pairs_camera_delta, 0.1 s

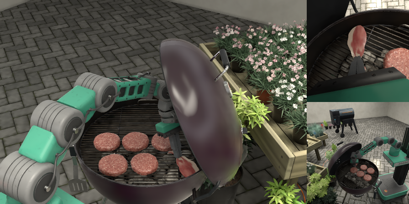R 94 200 1504, 22 92 31, -79 36 -50, 0. Camera 1813, -1 -82 -57

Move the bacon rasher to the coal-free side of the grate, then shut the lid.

position x=-3 y=-6 z=-5 rotation rx=+0.1 ry=-0.5 rz=-1.0 grip=-1
